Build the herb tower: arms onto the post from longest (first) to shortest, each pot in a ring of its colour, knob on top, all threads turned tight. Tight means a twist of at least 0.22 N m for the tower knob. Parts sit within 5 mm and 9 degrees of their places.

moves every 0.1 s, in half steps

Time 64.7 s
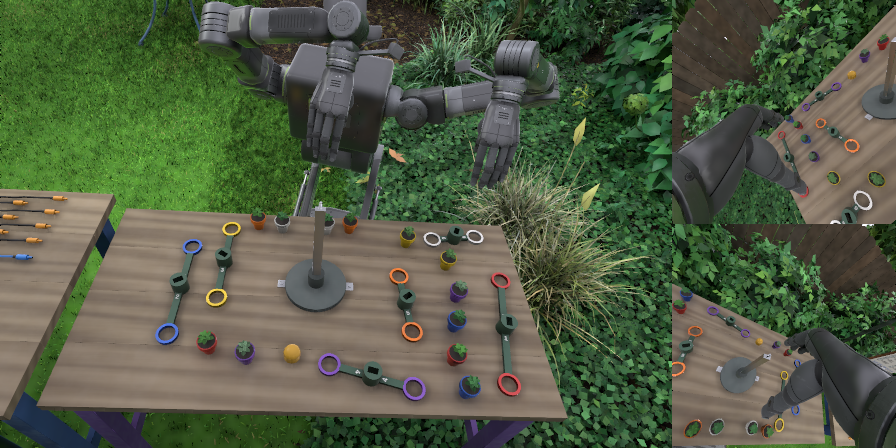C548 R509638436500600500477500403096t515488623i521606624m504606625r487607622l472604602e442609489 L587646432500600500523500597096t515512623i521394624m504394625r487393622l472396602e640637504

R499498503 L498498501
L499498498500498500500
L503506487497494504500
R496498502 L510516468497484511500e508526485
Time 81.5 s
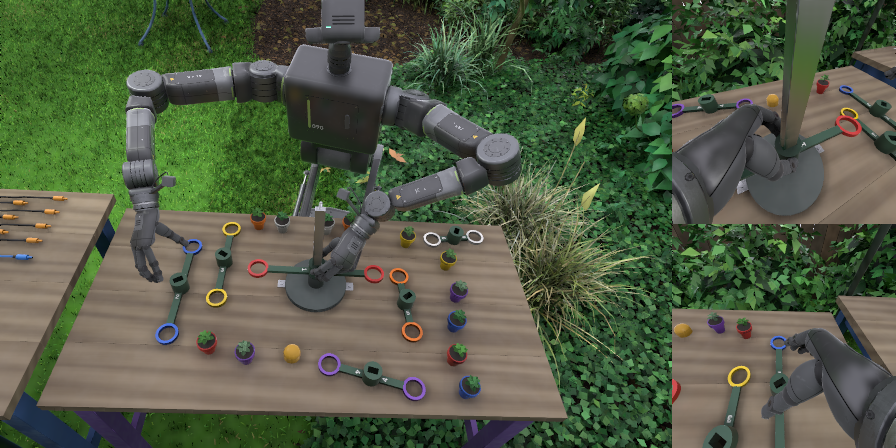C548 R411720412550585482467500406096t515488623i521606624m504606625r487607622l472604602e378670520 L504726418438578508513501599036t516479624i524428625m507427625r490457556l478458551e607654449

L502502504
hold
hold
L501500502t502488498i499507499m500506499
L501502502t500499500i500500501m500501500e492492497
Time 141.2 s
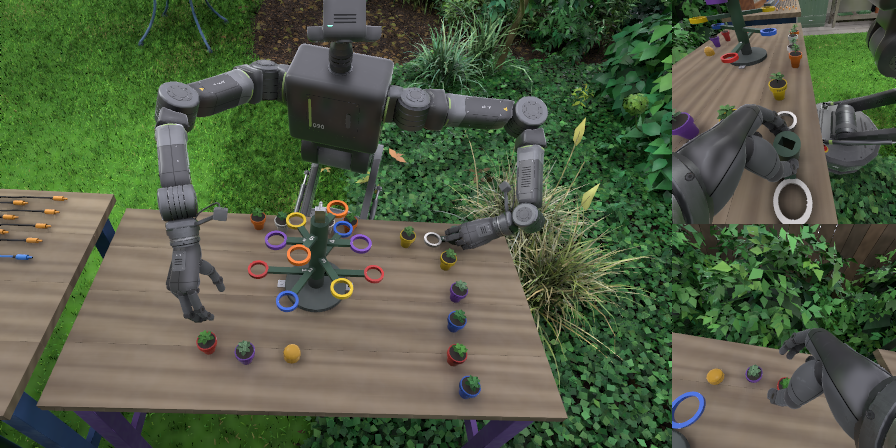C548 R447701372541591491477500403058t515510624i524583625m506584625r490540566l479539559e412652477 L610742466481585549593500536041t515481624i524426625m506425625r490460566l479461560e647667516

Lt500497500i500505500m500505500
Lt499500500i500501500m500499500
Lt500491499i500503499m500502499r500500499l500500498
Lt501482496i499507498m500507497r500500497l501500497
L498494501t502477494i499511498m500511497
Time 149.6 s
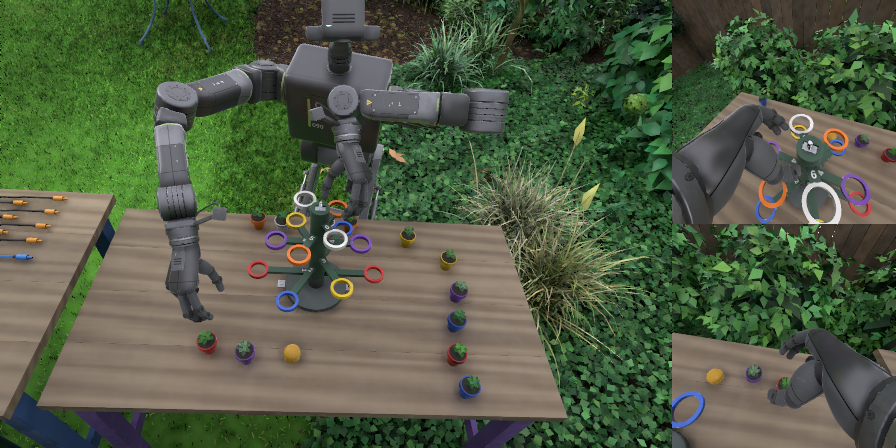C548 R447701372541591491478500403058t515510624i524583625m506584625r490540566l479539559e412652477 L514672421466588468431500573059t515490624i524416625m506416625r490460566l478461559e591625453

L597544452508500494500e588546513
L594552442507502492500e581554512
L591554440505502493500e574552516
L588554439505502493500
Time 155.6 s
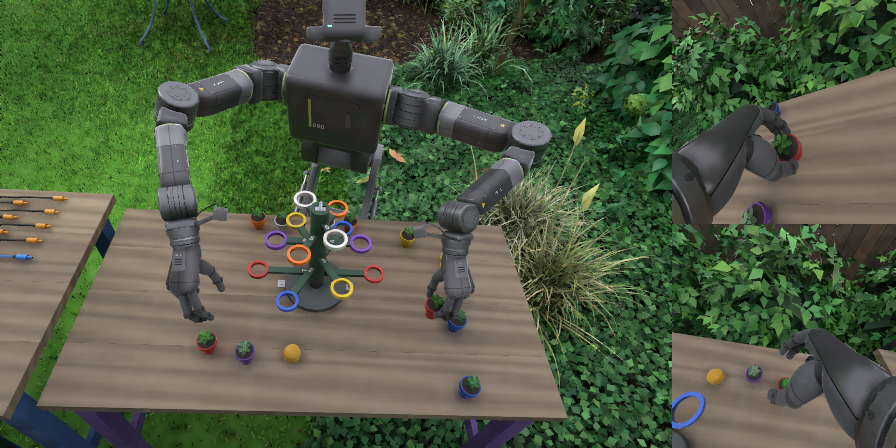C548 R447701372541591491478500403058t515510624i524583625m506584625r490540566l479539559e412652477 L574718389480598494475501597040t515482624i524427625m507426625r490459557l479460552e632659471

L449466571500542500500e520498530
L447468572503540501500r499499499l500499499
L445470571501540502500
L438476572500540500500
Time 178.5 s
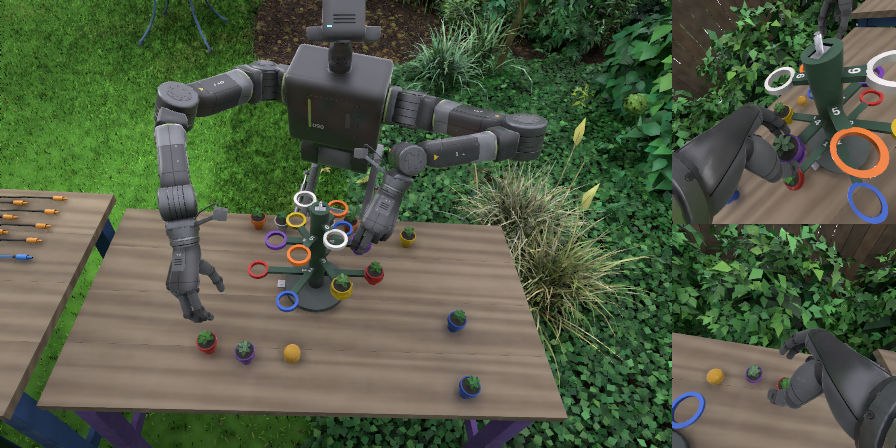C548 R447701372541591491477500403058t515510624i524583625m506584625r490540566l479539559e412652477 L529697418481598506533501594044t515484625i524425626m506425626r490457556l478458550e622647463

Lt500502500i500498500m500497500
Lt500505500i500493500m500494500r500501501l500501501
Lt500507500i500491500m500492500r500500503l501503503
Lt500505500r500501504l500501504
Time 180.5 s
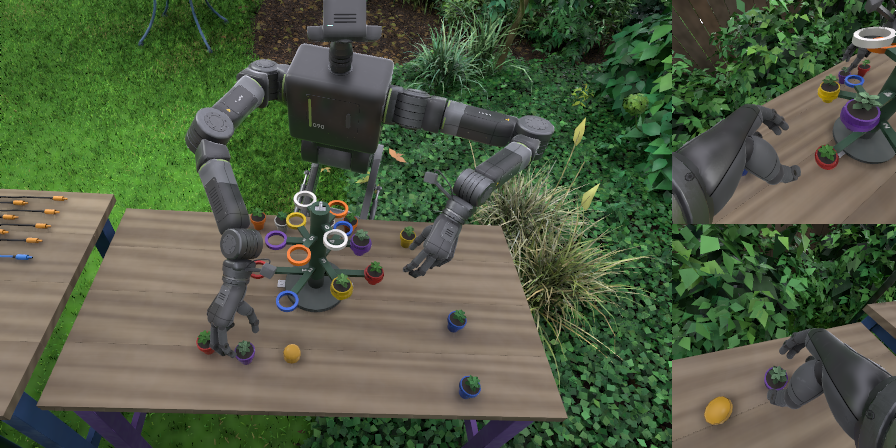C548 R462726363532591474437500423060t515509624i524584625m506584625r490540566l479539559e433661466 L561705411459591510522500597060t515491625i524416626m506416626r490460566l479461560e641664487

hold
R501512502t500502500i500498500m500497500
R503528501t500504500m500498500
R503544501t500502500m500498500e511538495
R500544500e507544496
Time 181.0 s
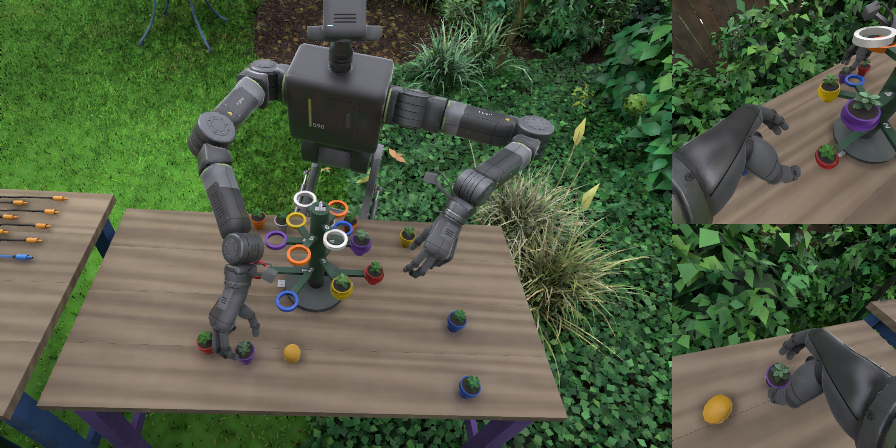C548 R462731363532591475437500422055t515512624i524582625m506582625r490540566l479539559e434664465 L561705411459591510522500597060t515491625i524416626m506416626r490460566l479461560e641664487

R501538502e505540497
R498526501
R499512503
R499504503
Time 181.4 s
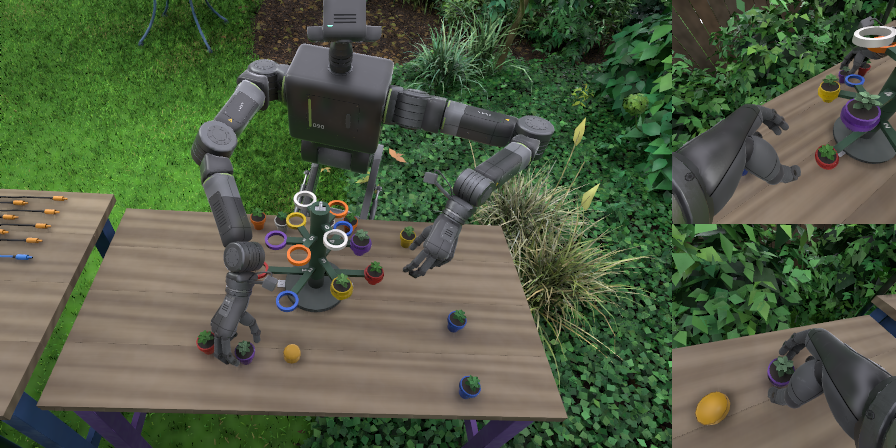C548 R462737363532591475437500422055t515512624i524582625m506582625r490540566l479539559e434670465 L561705411459591510522500597060t515491625i524416626m506416626r490460566l479461560e641664487

hold
hold
R499498503t500502500i500497500m500497500
R499500503t500505500i500495500m500495500
Ri500495500m500495500
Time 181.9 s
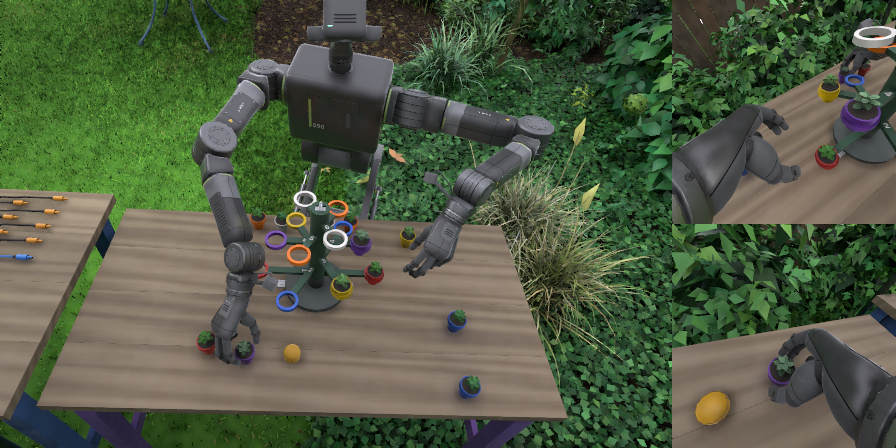C548 R463738363532591475437500422050t515514624i524579625m506579625r490540566l479539559e434670465 L561705411459591510522500597060t515491625i524416626m506416626r490460566l479461560e641664487

Rt500504500i500495500m500495500
Rt500504500i500495500m500495500
Rt500504500i500495500m500495500
Rt500499500i500498500m500501500
Rt500504499m500498499
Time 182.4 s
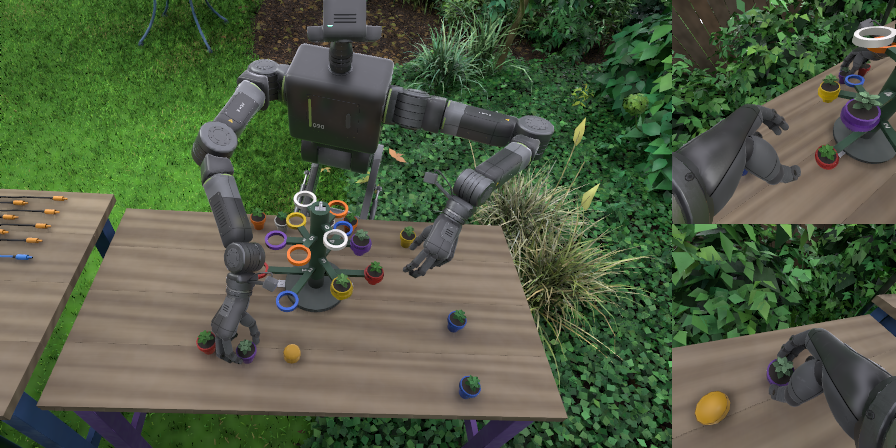C548 R463738363532591475437500422044t515516625i524574625m506575626r490540566l479539559e434670465 L561705411459591510522500597060t515491625i524416626m506416626r490460566l479461560e641664487

Rt500510499i499497500m500496499r500501498l500501498
R499494503t501513498i499496499m500494498r500500497l501500497
R499476503i499495499r500500497l501501497
R498452505t501512498i499493498m500493498r500500497l501501497
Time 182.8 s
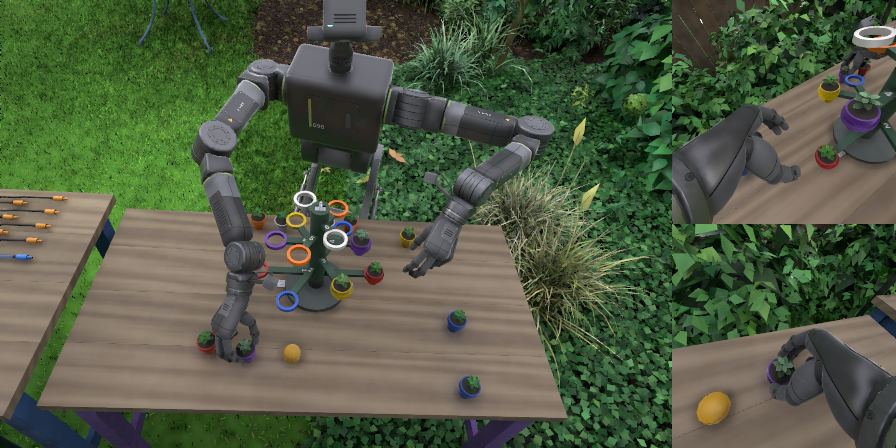C548 R463736363532591474437500423041t515518624i524574625m506574625r490540563l479539556e434669465 L561705411459591510522500597060t515491625i524416626m506416626r490460566l479461560e641664487

R498428526498498501500i499493499m500493499r500500497
R499418550500496500500i499494499r500500497l500500498
R498410571500492500500
R499408581500492500500r500501497l500500498
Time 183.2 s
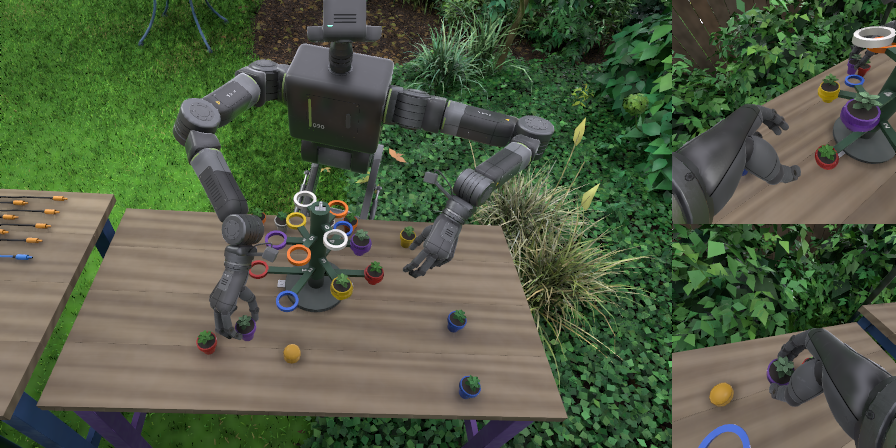C548 R463720372532591475439500421041t515518624i524573625m506574625r490540559l479540553e425657469 L560705411459591510522500597060t515491625i524416626m506416626r490460566l479461560e641664487

R499408586500492500500
R502408587502492499500
R502410587502490499500t500512498r500501498l500501499
R502412587502490499500e455438557
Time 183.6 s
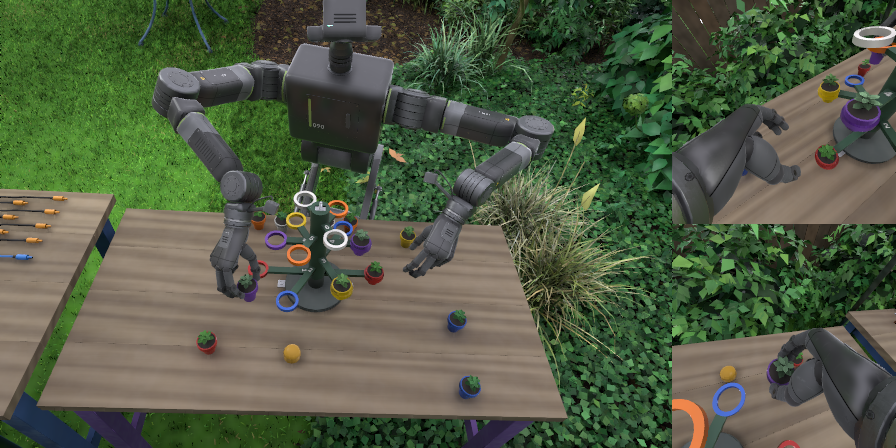C548 R463705386533591476443499418041t515518624i524573625m506574626r490541557l479540552e413644479 L561705411459591510522500597060t515491625i524416626m506416626r490460566l479461560e641664487

R503414589502490499500
R506414591500492500500r499501499l500501499
R515418594500492500500
R524426594502492499500
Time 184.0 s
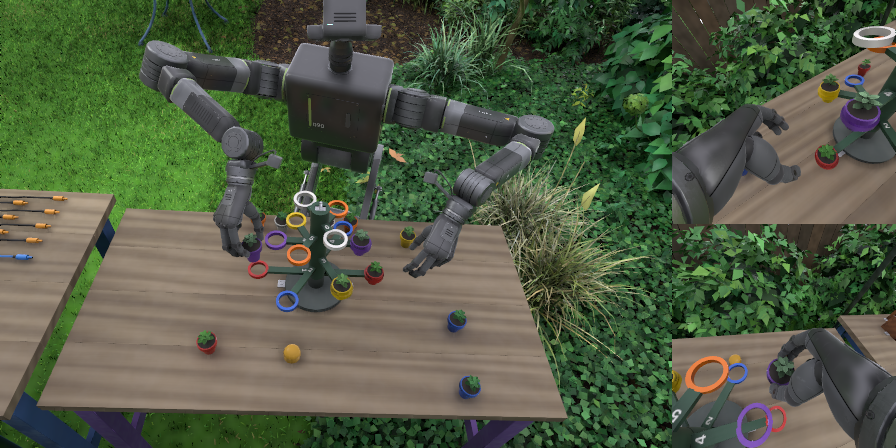C548 R465688405535591478448499415041t515518624i524573625m506574626r490543556l478542551e405634491 L560705411459591510522500597060t515491625i524416626m506416626r490460566l479461560e641664487

R539450588502492499500
R550474575503494501500e504468521
R551502550501496502500
R542516525
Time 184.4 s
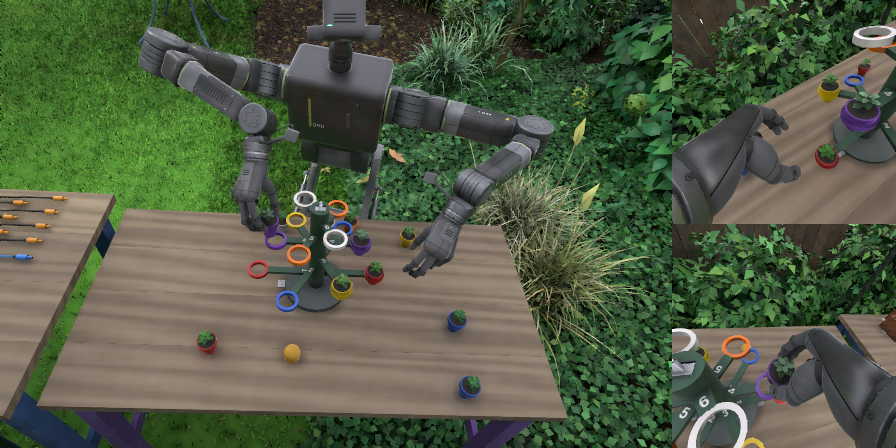C548 R474684417535591479451499413041t515518624i524573625m506574626r490543556l478542551e405628495 L561705411459591510522500597060t515491625i524416626m506416626r490460566l479461560e641664487

R525516510
hold
hold
hold
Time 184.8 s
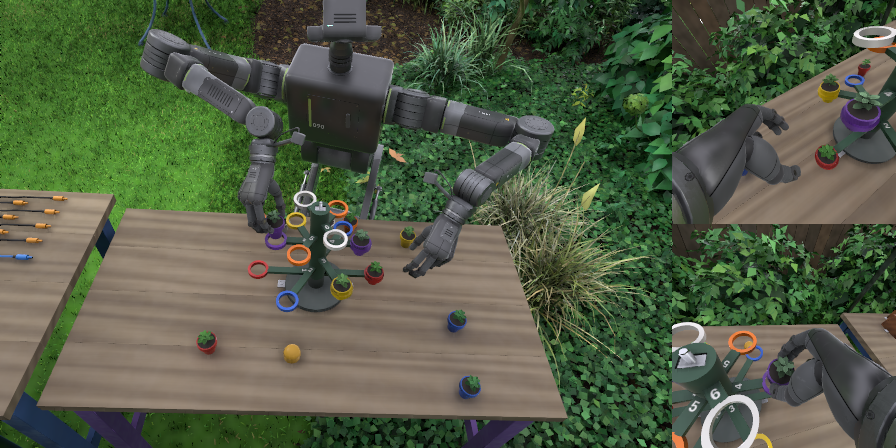C548 R476686418535591480451500413041t515518624i524573625m506574626r490543556l478542551e406628493 L560705411459591510522500597060t515491625i524416626m506416626r490460566l479461560e641664487

R499498503
R500506500502500499500
R499520498
R499534498
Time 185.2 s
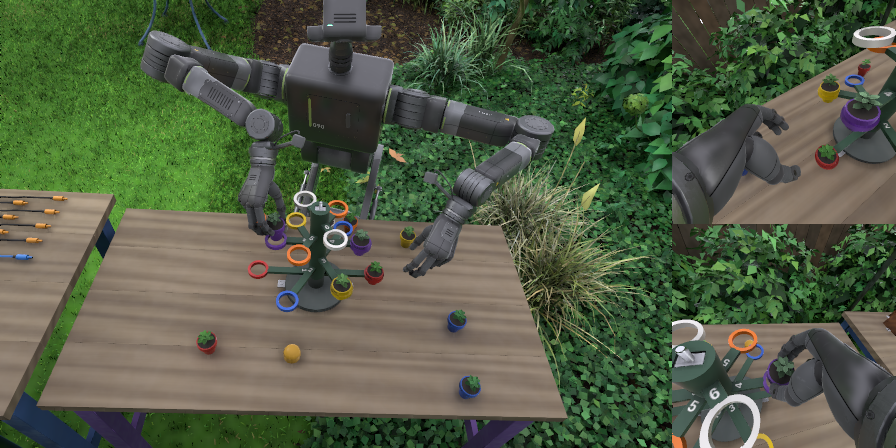C548 R476688418535592481451500413041t515518624i524573625m506574626r490543556l478542551e406629493 L561705411459591510522500597060t515491625i524416626m506416626r490460566l479461560e641664487

R498542501
R499540503
R499530503
R499518503
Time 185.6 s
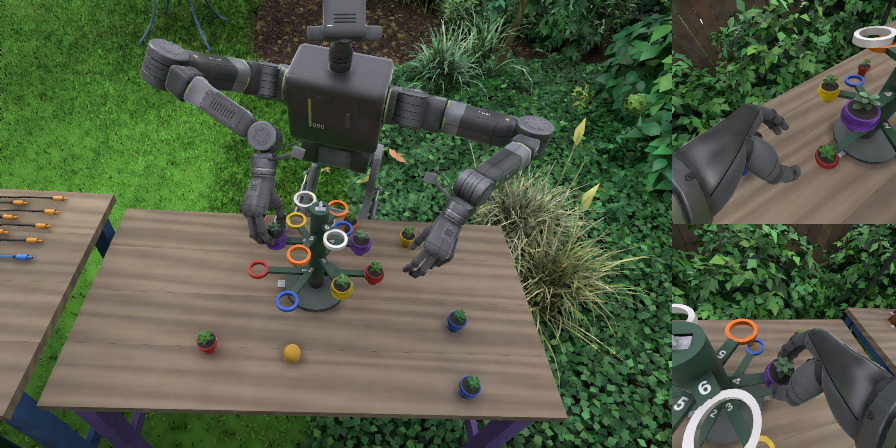C548 R476695417535592481451501413041t515518624i524573625m506574626r490543556l478542551e406632490 L561705411459591510522500597060t515491625i524416626m506416626r490460566l479461560e641664487

hold
hold
hold
Rt500509499i500496500m500495499
R498500501t500503500i500499500m500498500
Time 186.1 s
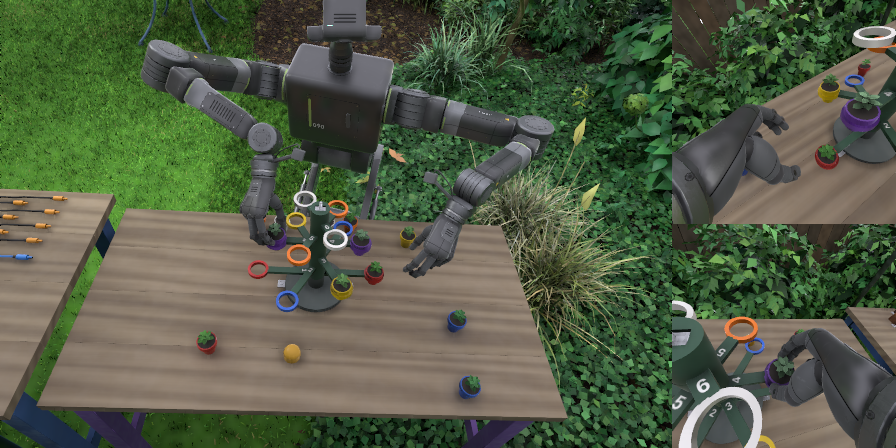C548 R476696418535592481451500413041t515518624i524573625m506574626r490543556l478542551e406633490 L561705411459591510522500597060t515491625i524416626m506416626r490460566l479461560e641664487

Rt500499500i500501500m500501500
Rt500499500m500501500
Rt500498500i500502500m500502500
Rt500498500i500503500m500502500
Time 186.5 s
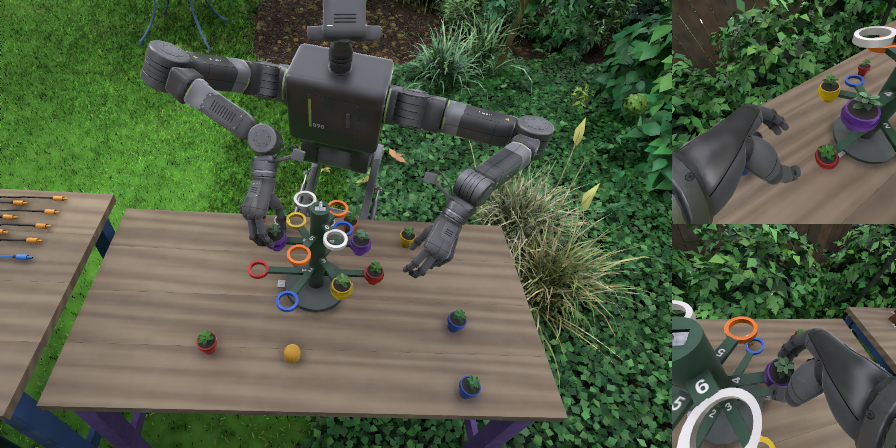C548 R476696417535592481451500413045t515516624i524575625m506576626r490543556l478542551e406633490 L561705411459591510522500597060t515491625i524416626m506416626r490460566l479461560e641664487

Rt500495500i500506500m500506500r500499502l500499501
Rt500494500i500508500m500508500r500497503
Rm500506499r500498506l500499504
Rl501499503
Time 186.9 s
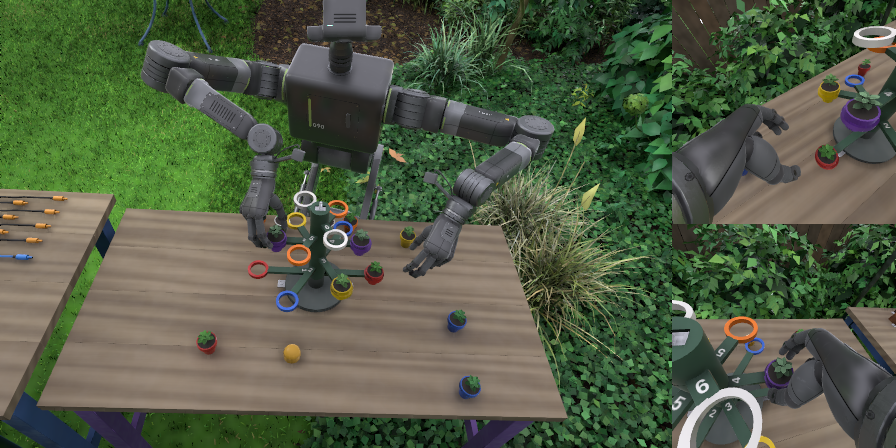C548 R476696417535592481451500413058t515510624i524583625m506584626r490540559l478541552e406633490 L561705411459591510522500597060t515491625i524416626m506416626r490460566l479461560e641664487

Rl501499506
R488496508500498500500r500500502
R472492516500494500500r500500502l501499504
R449486528499490498500r500500502l500500502e454500551
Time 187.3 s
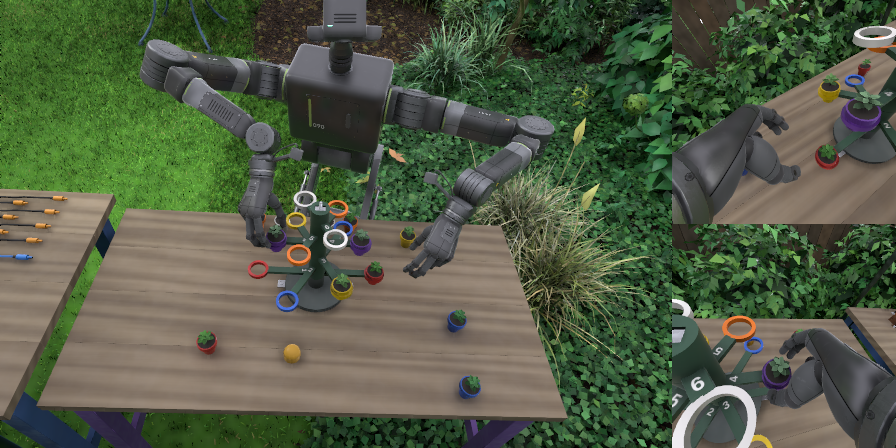C548 R474696418535592481452500412060t515509624i524584625m506584625r490540563l479539558e404633492 L561705411459591510522500597060t515491625i524416626m506416626r490460566l479461560e641664487

R430480538499486498500r500500502l500500501
R415474548499482498500r500500502
R406472553499480498500
R401472553499478498500
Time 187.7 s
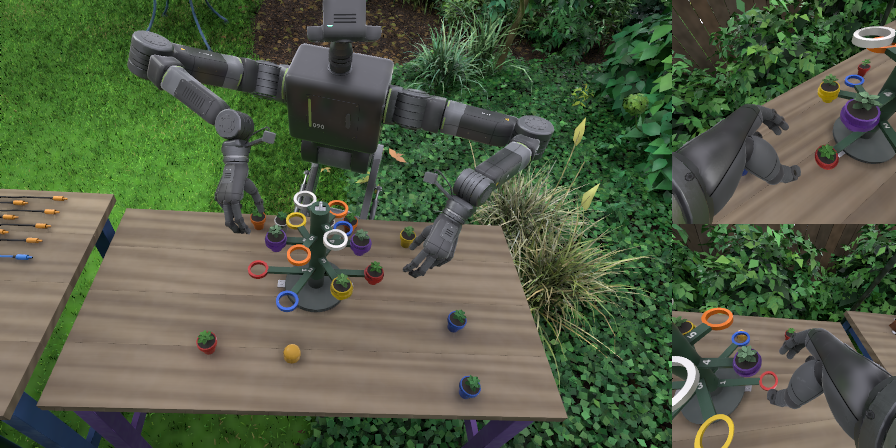C548 R459692426538591485462500408060t515509624i524584625m506584625r490540566l478539559e390636508 L560705411459591510522500597060t515491625i524416626m506416626r490460566l479461560e641664487

R401472553499478498500
R405474551500478500500e449544610
R411474550500482500500e463542598
R424478541500486500500e475536578
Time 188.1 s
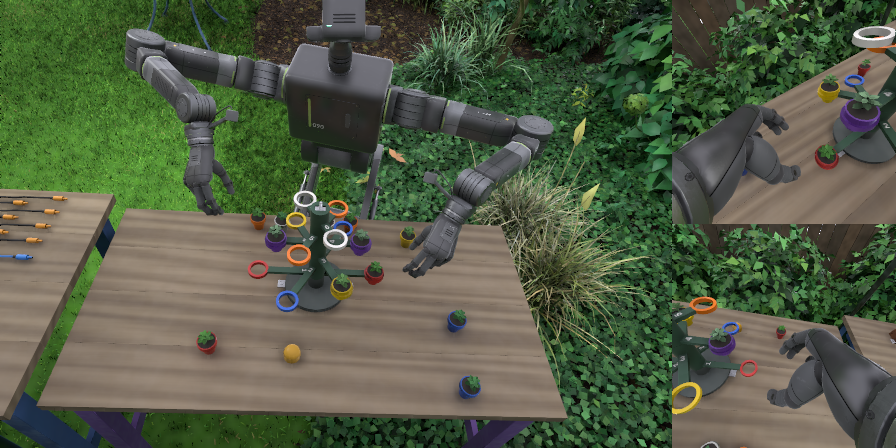C548 R441687436541591489475500403060t515509624i524584625m506584625r490540566l478539559e380645529 L560705411459591510522500597060t515491625i524416626m506416626r490460566l479461560e641664487

R442484532
R465490520
hold
R496496505
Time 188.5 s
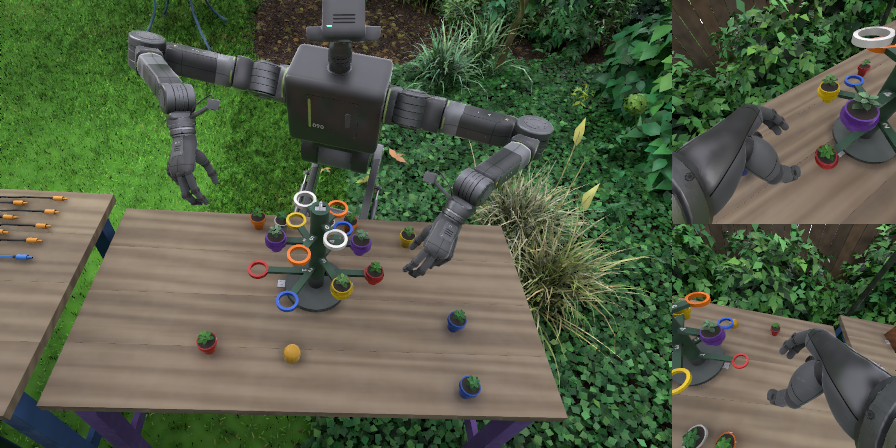C548 R433685440542590491478500403060t515509624i524584625m506584625r490540566l478539559e377649537 L560705411459591510522500597060t515491625i524416626m506416626r490460566l479461560e641665487

hold
hold
B496501503
B486504512
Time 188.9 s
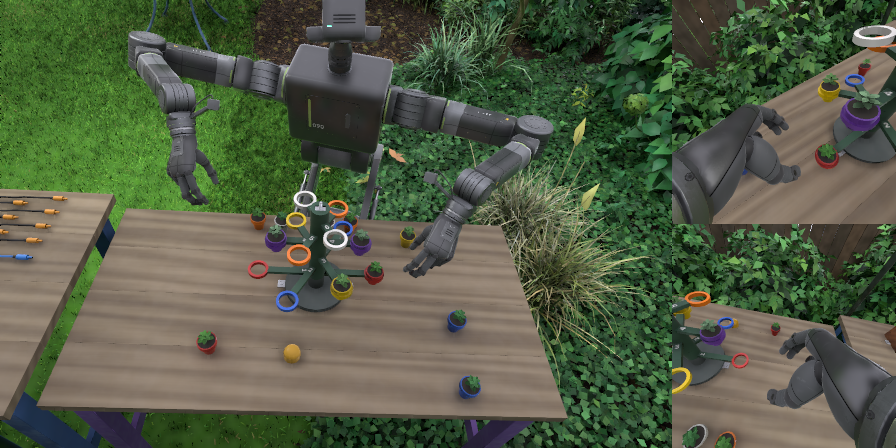C548 R434685440542591491478501402060t515509624i524584625m506584625r490540566l478539559e378649537 L561705412459591510522499598060t515491625i524416626m506416626r490460566l479461560e641665487

B471508524
B458511536
B448514543
B442515548
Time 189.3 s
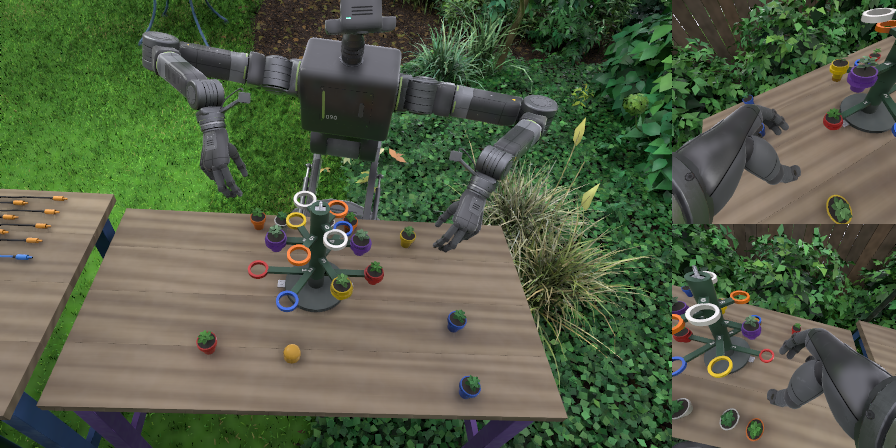C548 R451685448542591495487500401060t515509624i524584625m506584625r490540566l478539559e386649539 L581704431458591506513500599060t515491625i524416626m506416626r490460566l479461560e654665515

B443515547
B449513542
B460510534
B472507524
